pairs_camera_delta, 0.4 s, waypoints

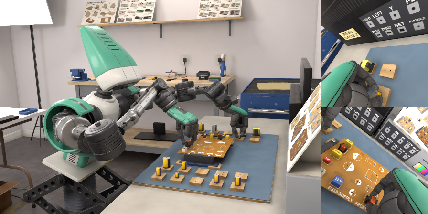R 100 124 1205, 7 97 22, 93 2 -38, 5, tips 15 32 124, 16 60 126, 7 45 63, -10 43 56, -22 42 51. L 325 111 1370, 7 97 22, -91 15 -39, 3, tips 15 -33 124, 16 -59 125, 6 -43 74, -10 -40 66, -22 -39 60. Base. Camera 1282, -3 -98 -20

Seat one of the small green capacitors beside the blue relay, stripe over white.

R: position x=+0 y=+2 z=+0 grip=-5 thumb thumb_x=+1 thumb_y=+12 thumb_z=-3 index index_x=+1 index_y=-11 index_z=-3 middle middle_x=+0 middle_y=+0 middle_z=+0 ring ring_x=+0 ring_y=-1 ring_z=+1 little little_x=+1 little_y=-1 little_z=+1 | L: position x=+0 y=+0 z=+0 grip=-3 thumb thumb_x=+1 thumb_y=-7 thumb_z=-2 index index_x=+1 index_y=+8 index_z=-2 middle middle_x=+0 middle_y=+0 middle_z=-2 ring ring_x=+0 ring_y=+0 ring_z=-2 little little_x=+0 little_y=+0 little_z=-2
